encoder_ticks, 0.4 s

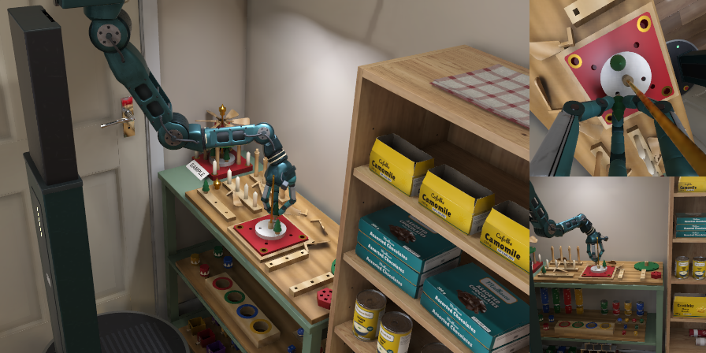R joints 23 21 73 -27 -64 -147, 485 -237 99, -11 -8 -99, -60 80 1, 14, tips 0 -15 152, 15 8 152, -13 7 152. Torso joints 792. Base. Camera -426 -1694 1193, 44 75 -50, 87 -49 4
2305,2292,2882,1736,1315,375,14,0,-15,152,15,8,152,-13,7,152,792,0,0,2048

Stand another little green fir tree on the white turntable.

2311,2285,2888,1735,1323,374,0,0,-10,150,8,3,148,-6,4,149,792,0,0,2048
